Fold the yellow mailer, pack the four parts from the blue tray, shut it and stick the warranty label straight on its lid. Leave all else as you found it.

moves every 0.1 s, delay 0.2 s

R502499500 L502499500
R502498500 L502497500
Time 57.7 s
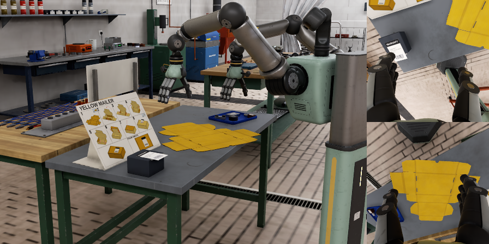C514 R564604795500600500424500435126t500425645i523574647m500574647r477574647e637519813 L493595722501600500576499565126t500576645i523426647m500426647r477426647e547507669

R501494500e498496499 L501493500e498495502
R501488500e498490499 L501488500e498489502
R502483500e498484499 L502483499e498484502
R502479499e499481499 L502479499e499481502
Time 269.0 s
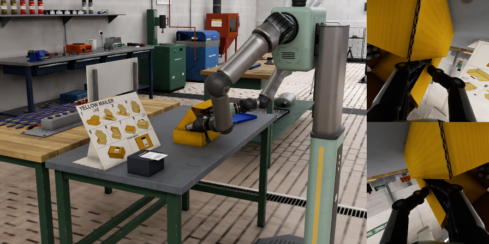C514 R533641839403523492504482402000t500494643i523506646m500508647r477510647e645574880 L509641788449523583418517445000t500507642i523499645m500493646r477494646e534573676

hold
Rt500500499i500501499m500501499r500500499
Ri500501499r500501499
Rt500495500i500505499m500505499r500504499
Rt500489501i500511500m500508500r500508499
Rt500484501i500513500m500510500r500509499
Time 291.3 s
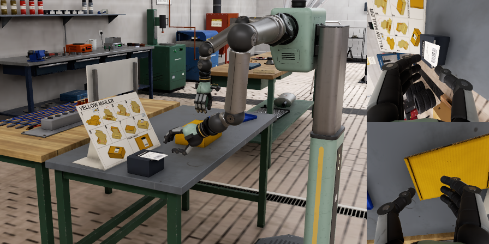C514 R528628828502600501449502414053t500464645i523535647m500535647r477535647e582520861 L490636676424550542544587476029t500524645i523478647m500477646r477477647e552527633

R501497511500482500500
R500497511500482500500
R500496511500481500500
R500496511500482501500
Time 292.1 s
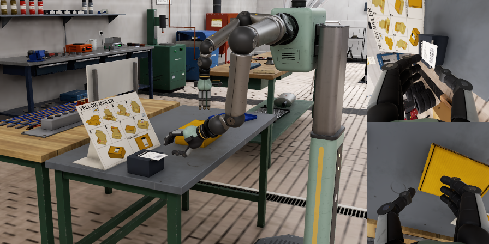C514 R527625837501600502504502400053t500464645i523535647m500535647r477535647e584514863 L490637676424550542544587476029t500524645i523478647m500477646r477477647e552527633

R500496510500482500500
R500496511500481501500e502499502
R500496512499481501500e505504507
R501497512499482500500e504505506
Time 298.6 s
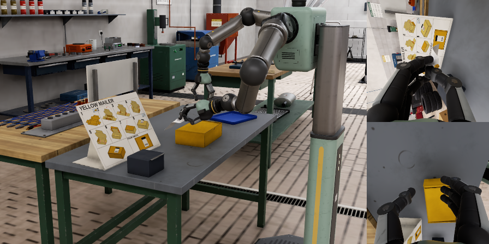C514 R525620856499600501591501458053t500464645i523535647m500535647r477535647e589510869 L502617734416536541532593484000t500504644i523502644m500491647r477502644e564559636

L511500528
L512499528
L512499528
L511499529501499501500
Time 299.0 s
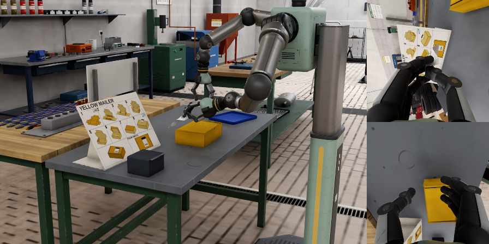C514 R525620856499600501591501458053t500464645i523535647m500535647r477535647e589510869 L505617745416536542532593483000t500504644i523502644m500491647r477503644e568570641

L512499529
L512499529
L512500529m500513494r500501499
L511500528e509523529
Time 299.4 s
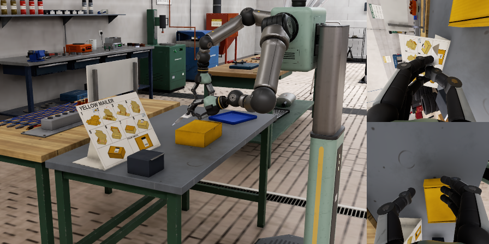C514 R525620856499600501591501458053t500464645i523535647m500535647r477535647e589510869 L510617759416535541531594485000t500504644i523502644m500491647r477503644e577587655

L511499527e508521530
L512499528e510520531
L511499528e511519532
L511499528e511517533
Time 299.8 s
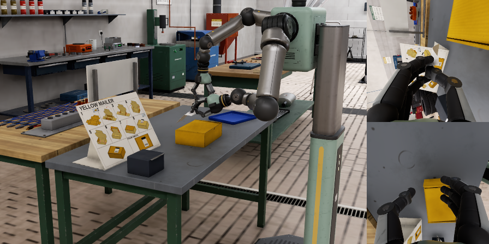C514 R525620856499600501591501458053t500464645i523535647m500535647r477535647e589510869 L515617771416535541531594485000t500504644i523502644m500491647r477504643e581596667

L512500528500499501500e510515533
L512499528
L511499528
L511499528
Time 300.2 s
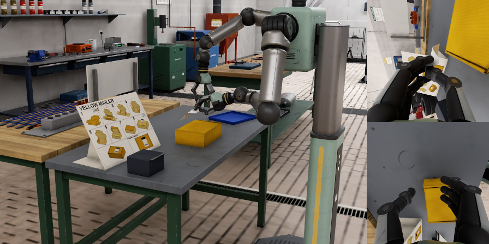C514 R525620856499600501591502458053t500464645i523535647m500535647r477535647e589510869 L519617782415534540531594485000t500504644i523502644m500491647r477504643e585602678

L511499528
L511500528
L512500528e519506532
L511499527e522504531
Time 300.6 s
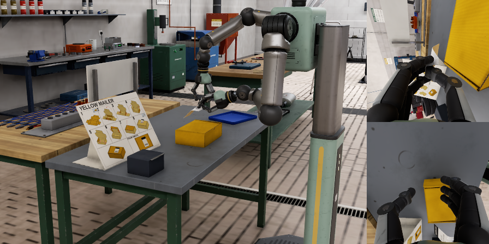C514 R525620856499600501591501458053t500464645i523535647m500535647r477535647e589510869 L524617796415534540531594485000t500504644i523502644m500491647r477504643e591607695

L511499527e515502530
L511501526e508500529
L510512523e504500523
L507521518
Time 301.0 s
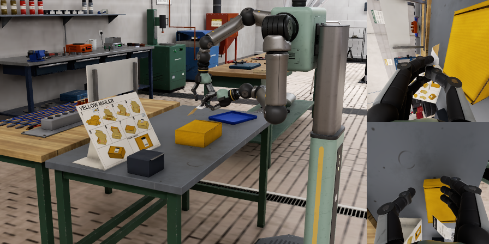C514 R525620856499600501591502458053t500464645i523535647m500535647r477535647e589510869 L528616807415534540531594485000t500504644i523502644m500491647r477504643e598608705

L504516510
hold
hold
L501499498500499500500t500493497m500514493
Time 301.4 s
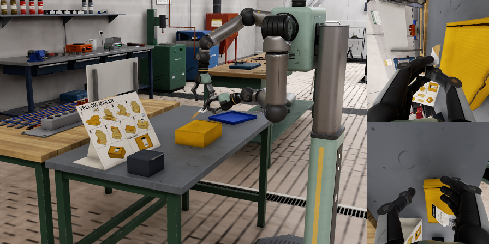C514 R525620856499600501591501458053t500464645i523535647m500535647r477535647e589510869 L530623814415534540531594485000t500504644i523502644m500491647r477504643e600608712

hold
hold
hold
hold
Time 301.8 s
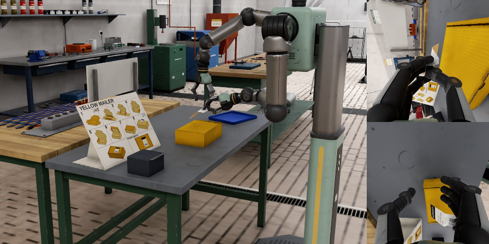C514 R525620856499600501591502458053t500464645i523535647m500535647r477535647e589510869 L530623814415534539531594485000t500505644i523503644m500492646r477504643e600608712

R500499498 L500499498
R500499497 L500499497
hold
hold
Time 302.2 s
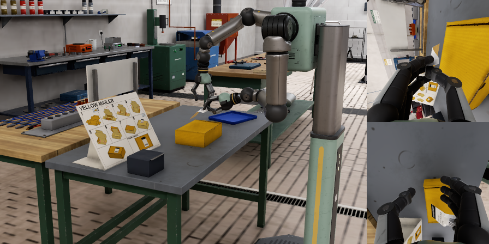C514 R525620856499600501591501458053t500464645i523535647m500535647r477535647e589510869 L530623814415534539531594485000t500505644i523503644m500492646r477504643e600608712

hold
R492503488 L498510500
R483507478499500500500 L496520500
R478508473499500499500 L497522498
R478508473 L501519497500501499500
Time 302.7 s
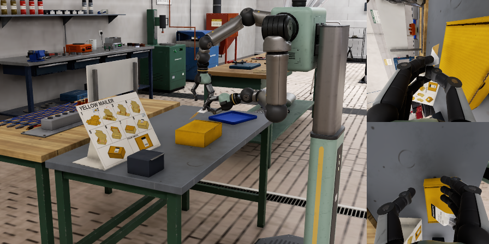C514 R523621854499600501591502458053t500464645i523535647m500535647r477535647e587511867 L530624814415534539531594485000t500505644i523503644m500492646r477504643e600608712

R479508473500500499500 L505517496499501498500
R481508474 L506515496499500497500
R481507475 L505512498497500493500
R480508475500500500500 L504510499495500489500
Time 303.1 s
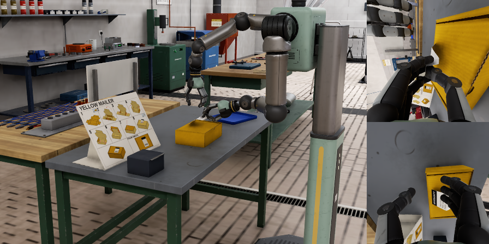C514 R513625842500600499591499458053t500464645i523535647m500535647r477535647e578517855 L529634813415536540532593484000t500505644i523503644m500492646r477504643e600608710

R479509475500500499500 L503509498494499487500e499499509
R479509475500500499500 L502508498494499487500
R480509474500500499500 L501504499496500491500
R481509475
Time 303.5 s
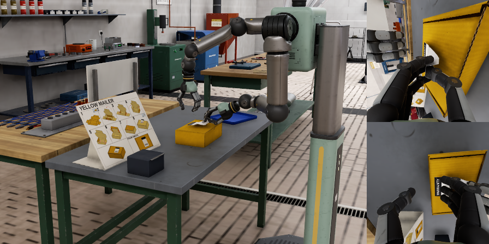C514 R504629832502600499591498458053t500464645i523535647m500535647r477535647e571524840 L531639813421549537545587479000t500505644i523503644m500492646r477504643e601608712

R483506477
R490501487500500501500 Lt500495498i500502499m500516493r500502500
Lr500501500
hold
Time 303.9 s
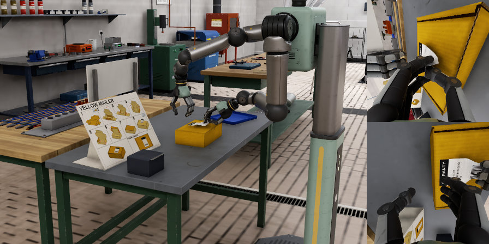C514 R496633821503600499591497458053t500464645i523535647m500535647r477535647e568536817 L531640812425557535551583476000t500503644i523502644m500490646r477503643e601607714

hold
hold
hold
hold
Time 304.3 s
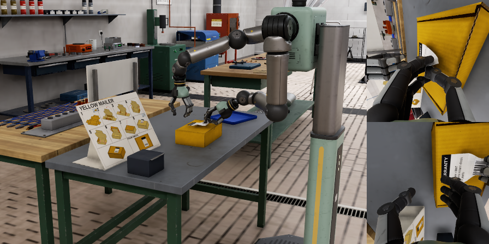C514 R495633820502600499591497458053t500464645i523535647m500535647r477535647e568537814 L531640812425557535551582476000t500503644i523503644m500490646r477504644e601607714

hold
R503498501
hold
R502499501
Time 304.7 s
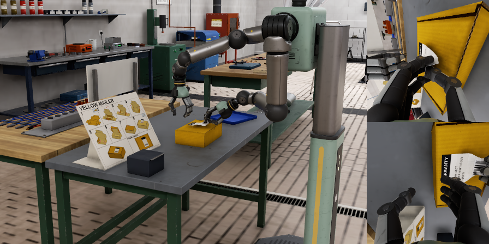C514 R495633820502600499591497458053t500464645i523535647m500535647r477535647e568537814 L531640812425557535551582476000t500503644i523503644m500490646r477504644e601607714

hold
hold
R511506504e500495517 L502502501499499499500
R520513507e500491533 L503503502
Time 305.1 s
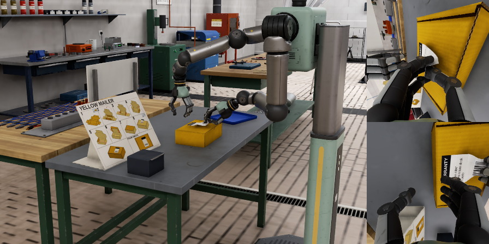C514 R495633820502600499591497458053t500464645i523535647m500535647r477535647e568537815 L531640812425557535551582476000t500503644i523503644m500490646r477504644e601607714

R522514508499499500500 L503503504499499499500
R521513507 L504503504m500514494
R516514505 L503503502499499500500
R510515503 Li500499500m500515494
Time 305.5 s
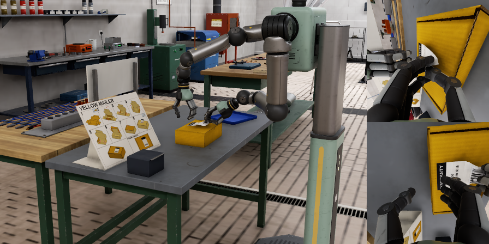C514 R501638823503600499591497458053t500464645i523535647m500535647r477535647e568534826 L532640813426558534552582476000t500503644i523504644m500490647r477504644e601607716

R505514501
R502511500
R501509499 Lm500516493
R501510499 Lm500517493
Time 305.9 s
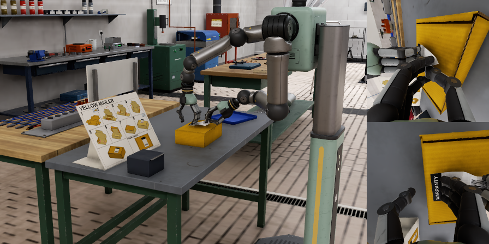C514 R505644825503600498591497458053t500464645i523535647m500535647r477535647e570536831 L532640814425558533552582476000t500503644i523504643m500490647r477504644e602607717

R501510499r500500501
Rr500499501 Lr500501499
R501510499 Lm500516493
hold
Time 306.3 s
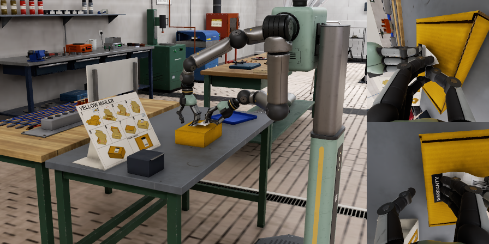C514 R505645825504600498591495458053t500464645i523535646m500535646r477535646e570538828 L532640814425557533552582476000t500503644i523503643m500490647r477504644e602607717

Rm500499501
R501508499i500499502
R501506500
R501505500501502502500 L500502498500502499500
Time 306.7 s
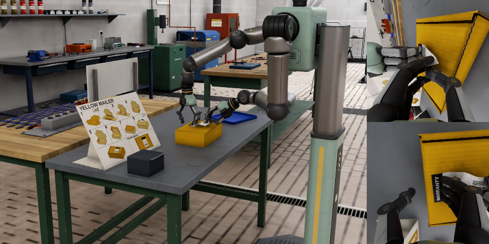C514 R505645824504600497591495458053t500464645i523534646m500534646r477534646e570539828 L532640814425557533552582476000t500503644i523503643m500490647r477504643e602607718

R501506501501504502500i500500501m500500501 L500502497500504499500
R501506501501504502500 L499503496500504500500i500501500m500517493
R502506500501504501500 L499503495499504500500
R502506500501503501500 Lr500499501
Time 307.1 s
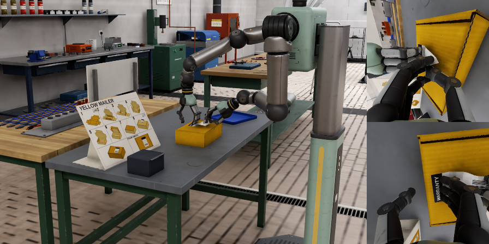C514 R505644825504600498589495455053t500464645i523534647m500534647r477535647e570538829 L532640814427558536552582475000t500503644i523503644m500490647r477505643e601607715

R501506500i500501501 Lm500516493
hold
Ri500502501 L500503497500500500500
hold
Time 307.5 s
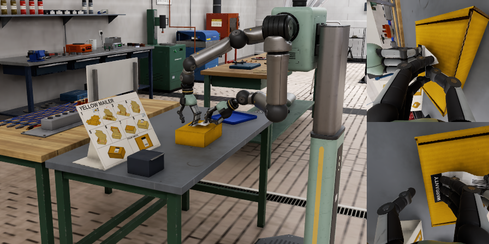C514 R506644825504600498588495452052t500464645i523533647m500534647r477535647e570538830 L532640813428558538551582473000t500503644i523503644m500490647r477504644e600608713

hold
R501506500501501502500m500501500
R501506500501502502500i500502500 L499503497499501500500
R501506500500502501500 L499503496
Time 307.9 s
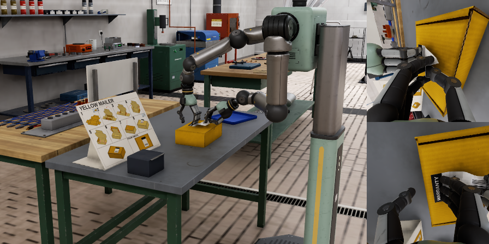C514 R506644825504600498588495452052t500464645i523534647m500534647r477535647e570538830 L532640813428557538551582473000t500503644i523503644m500490647r477504644e600608712

R501506500500502501500i500503500r500498500 L499503496500501499500t500496498m500512495
R501507500 L498502497500501499500t500499500m500504499
L498501498t500501500i500499500m500499500
Ri500502501r500497500 L498500499r500499500
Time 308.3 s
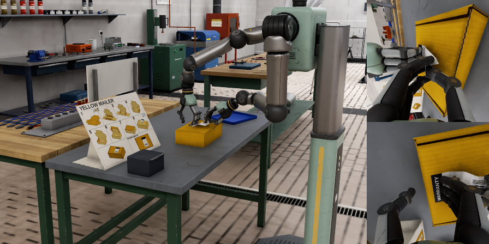C514 R506645825504600497586495450053t500464645i523534646m500535646r477536647e570538830 L532640812429558540551582472000t500503644i523504644m500489647r477504644e599608710

Rm500500501 L497499500m500501500
R501507500r500497500 L497498500m500501500
L497497500t500502500i500498500m500499500r500498500
Rm500499501 L497497500t500506500i500495500m500495499r500495500
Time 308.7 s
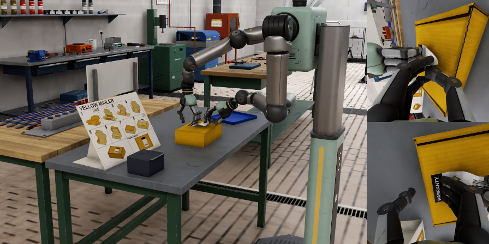C514 R506645825504600497586495450053t500464645i523534646m500535646r477535647e570538830 L531639813429558539551581472000t500504644i523503644m500488647r477503644e599608711

Rr500496500 L498497500t500512501i500487502m500492500r500487502
L499498500t500517501i500483503m500490500r500483503
Lt500519500i500484502m500491500r500483502
Lt500516499i500489501
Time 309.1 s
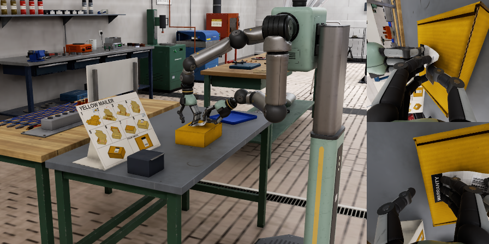C514 R506645825504600497586495450053t500464645i523534646m500535646r477535647e570538830 L530638813429558539551581472010t500511645i523495645m500483647r477495645e599608711

Lt500512499m500498500
Lm500501500
Rr500496500 Lt500503500m500502500
Lt500499500m500503500
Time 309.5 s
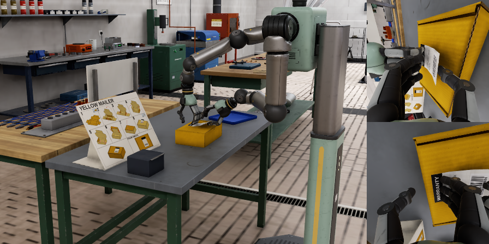C514 R506645825504600497586495450053t500464645i523534646m500535646r477535647e570538830 L530638813429558539551581472035t500529644i523482646m500477647r477482646e599608711

Lt500497500m500503500
Lt500496500
Lt500495500
Lt500494501m500501500
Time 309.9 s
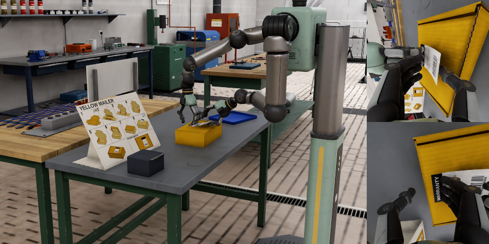C514 R506645825504600497586495450053t500464645i523534646m500535647r477535647e570538830 L530638813429558539551581472031t500528644i523481646m500479647r477481646e599608711

Ri500503502 Lt500495501
Lt500495501
hold
L500500501t500497500
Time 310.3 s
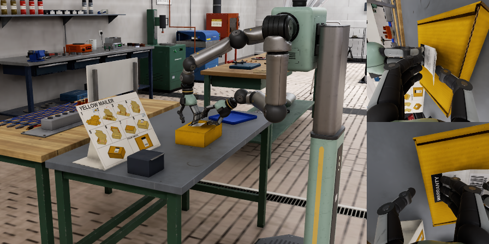C514 R506645825504600497586495450053t500464645i523534647m500535647r477534647e570538830 L530638813429558539551581472024t500522645i523481646m500481646r477481646e599608711

hold
Rr500498500
Ri500503501
Rr500499500
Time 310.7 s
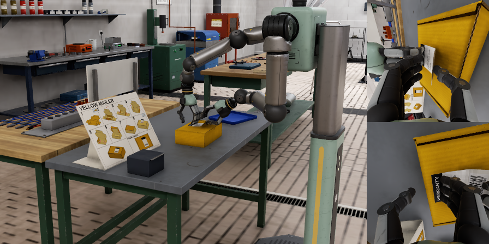C514 R506644825504600497586495450053t500464645i523534647m500535647r477533647e570538830 L530638813429558539551581472021t500519645i523481646m500481646r477481646e598608711

Rm500499500 Lt500501500
hold
L502499500
L504498500t500501500
Rr500500501 L504498499
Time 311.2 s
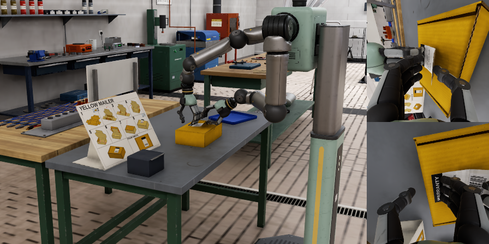C514 R506645825504600497586495450053t500464645i523535647m500535647r477533646e570538830 L530638813429558539551581472022t500520645i523481646m500481646r477481646e598608711

Rm500498500 L504498499t500501500
Ri500502500 L504498499
hold
Rr500501500
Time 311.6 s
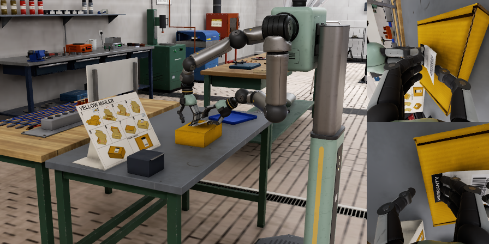C514 R506645825504600497586495450053t500464645i523535647m500535647r477534647e570538830 L531638812429558539551581472023t500522646i523481646m500481646r477481646e599608711

L503498499t500499499
hold
hold
Ri500501501m500497501 L504499499
L506499498
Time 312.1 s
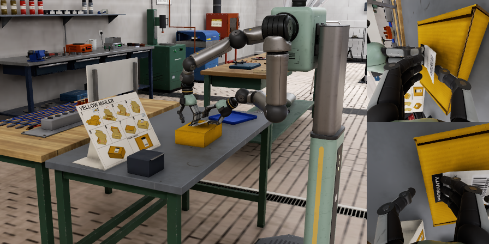C514 R505645825504600497586495450054t500464645i523535646m500535646r477534646e570538830 L532638812429558539550582472024t500522645i523481646m500481646r477481646e600608711

Rm500496501r500501501 L508499497t500498498
L507498496t500499499
Ri500501501 L504500498
Ri500501501 Lt500501501
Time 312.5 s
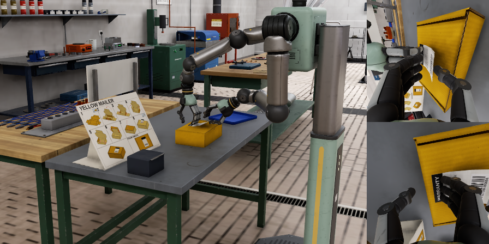C514 R506645825504600497586495450053t500464645i523535646m500535647r477533646e570538830 L534637811429558540551582472022t500520644i523481646m500481646r477481646e601608710

Rr500502501
hold
Rr500503501 L502499499
L515497496500497500500
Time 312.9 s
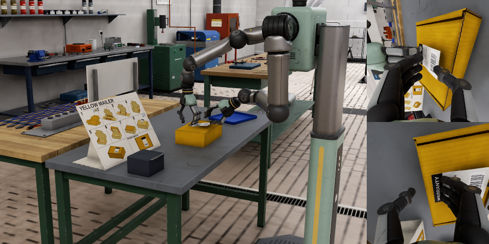C514 R506645825504600497586495450053t500464645i523535647m500535647r477533647e570538830 L535637811429558539551581472023t500521645i523481646m500481646r477481646e601608710

R502507499 L528495492500494500500e529497508
R503503497502496502500m500496500 L526494483499493500500e536495501
R505500495502492503500 L517493473499495499500e535494490
R509497493502493504500 L503493463499498498500e525494477
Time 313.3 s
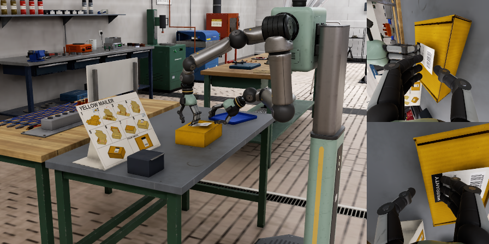C514 R506644825504600498587496452052t500464645i523534647m500533647r477534647e570538831 L543636807427559534553581475023t500521645i523481646m500481646r477481646e611606711

R514496491502495505500r500503500 L492493456499499498500
R518496491503498506500m500502500r500501500e509492531 L485493453
R518498491503500506500i500499499m500503500r500499499 L481494454499500499500
R513502494501500504500 L480494455
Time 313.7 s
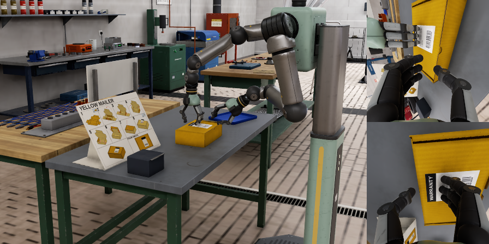C514 R511644822497600501591503458050t500464645i523535647m500531647r477536647e573533842 L540633789427561532556579475023t500521645i523481646m500481646r477481646e617605697

R507505497500500502500 L482494460
R503505499 L489496476
R502504499m500502500 L496499492
R504500498
